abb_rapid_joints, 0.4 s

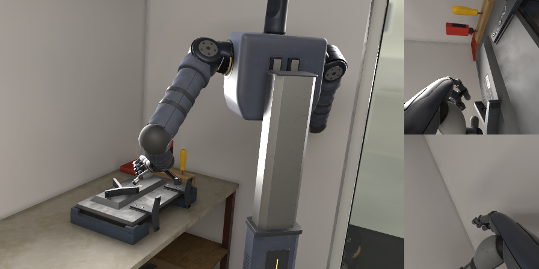R joints 32 18 -21 141 27 -76 78, 472 -23 646, 31 86 -40, 93 -20 30, 96, tips 15 -12 123, 21 106 124, 4 106 125, -13 107 122, -28 104 102. L joints -41 32 -7 110 124 37 -138, 312 410 157, 30 67 -68, -94 31 -11, 20, tips 17 -22 106, 17 -72 108, 7 -43 74, -10 -40 66, -21 -39 59. Torso joints 926. Base. Camera -1270 589 794, 93 -26 -27, -25 -97 7
T_ROB_R: MoveAbsJ [32.3,17.6,-20.9,140.9,27.5,-75.6,78.4], vmax, fine, tool0;
T_ROB_R: g_MoveTo 96.0;
T_ROB_R: Set_thumb [14.9,-12.0,123.1];
T_ROB_R: Set_index [21.1,105.6,124.2];
T_ROB_R: Set_middle [3.9,106.3,125.3];
T_ROB_R: Set_ring [-12.5,106.7,121.6];
T_ROB_R: Set_little [-28.1,104.3,102.2];
T_ROB_L: MoveAbsJ [-41.3,32.4,-7.1,109.9,123.6,36.9,-138.4], vmax, fine, tool0;
T_ROB_L: g_MoveTo 20.0;
T_ROB_L: Set_thumb [17.3,-22.4,106.3];
T_ROB_L: Set_index [17.0,-71.6,107.6];
T_ROB_L: Set_middle [6.7,-43.1,73.7];
T_ROB_L: Set_ring [-10.2,-40.3,65.9];
T_ROB_L: Set_little [-21.4,-38.8,59.5];
Set_torso [926.5];
Set_base [0.0,0.0,0.0];

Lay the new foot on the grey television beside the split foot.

T_ROB_R: MoveAbsJ [32.3,17.7,-20.9,140.9,27.5,-75.6,78.4], vmax, fine, tool0;
T_ROB_L: MoveAbsJ [-33.7,25.0,-10.6,109.2,131.4,53.0,-148.2], vmax, fine, tool0;
T_ROB_L: g_MoveTo 19.8;
T_ROB_L: Set_thumb [17.2,-22.2,106.3];
T_ROB_L: Set_middle [6.7,-43.5,73.4];
T_ROB_L: Set_ring [-10.3,-40.3,65.3];
T_ROB_L: Set_little [-21.1,-38.9,59.5];
Set_base [-0.1,0.0,0.0];
